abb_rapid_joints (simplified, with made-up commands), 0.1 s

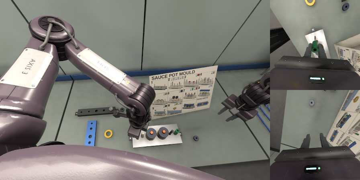R joints 106 68 -122 99 -71 3 -16, 450 -387 1032, 0 0 -100, 70 72 0, 34. L joints 98 16 -114 126 -68 -7 99, 287 38 1019, 0 0 -100, 99 -14 0, 21. Torso joints 881. Base. Camera 127 13 1582, 57 13 -81, 21 -98 0
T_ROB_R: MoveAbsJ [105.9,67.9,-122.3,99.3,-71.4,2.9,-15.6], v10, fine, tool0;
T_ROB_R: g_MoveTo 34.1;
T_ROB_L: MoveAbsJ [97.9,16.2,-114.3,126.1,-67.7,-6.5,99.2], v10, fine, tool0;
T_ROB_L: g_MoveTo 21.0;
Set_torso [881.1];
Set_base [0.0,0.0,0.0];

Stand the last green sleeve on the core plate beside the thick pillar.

T_ROB_L: MoveAbsJ [97.4,15.9,-114.7,125.7,-67.5,-7.0,99.0], v20, fine, tool0;
T_ROB_L: g_MoveTo 9.7;
Set_base [-0.1,0.0,0.0];
